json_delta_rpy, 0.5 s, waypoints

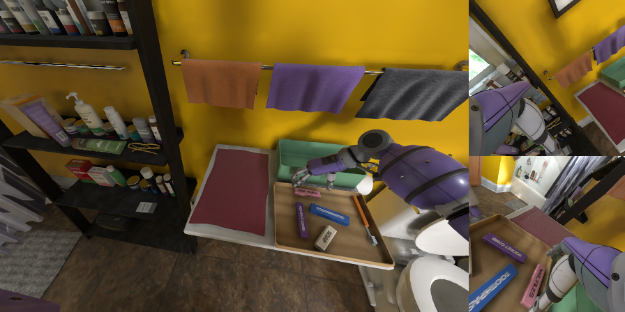R 541 -209 65, 0 0 -100, 4 100 0, 96, tips 15 -12 123, 24 105 124, 6 106 126, -10 40 67. L 390 322 538, 0 0 -100, -100 0 0, 96, tips 15 12 123, 21 -106 124, 4 -106 125, -13 -107 122. Base. Head 9 45. Camera 174 13 534, 70 11 -70, 16 -99 0

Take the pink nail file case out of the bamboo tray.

{"right": {"position": {"x": 1.2, "y": 0.1, "z": -8.8}, "thumb": {"thumb_x": 0.0, "thumb_y": -0.4, "thumb_z": 0.5}, "index": {"index_x": -0.4, "index_y": 0.4, "index_z": -0.1}, "middle": {"middle_x": 0.1, "middle_y": 0.0, "middle_z": 0.0}, "ring": {"ring_x": -0.5, "ring_y": 0.2, "ring_z": -1.0}}, "left": {"position": {"x": 0.0, "y": 0.0, "z": 0.1}}, "base": {"forward": 0.0, "left": -0.1, "turn_left": 0.0}, "head": {"pan": 0.1, "tilt": 0.0}}
